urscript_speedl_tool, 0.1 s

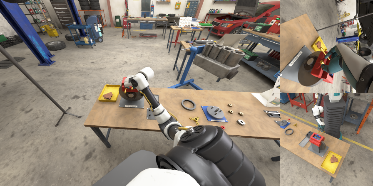R -65 470 527, 3 87 50, -100 0 7, 13, tips 15 27 124, 16 67 126, 7 44 71, -10 40 62, -22 39 56. Base. Head -35 44. Camera 748, 0 71 71, 100 0 0

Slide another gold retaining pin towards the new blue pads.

speedl(in_tool([0.065, 0.112, -0.049, 0.00, 0.00, 0.00]), a=5)
rq_move(220)
set_thumb([0.000, 0.000, 0.000])
set_index([0.000, 0.000, 0.000])
set_middle([0.000, -0.010, 0.011])
set_ring([0.000, 0.000, 0.000])
set_little([0.000, 0.000, 0.000])
set_base([0.000, 0.000, 0.00])
set_head([0.00, 0.00])
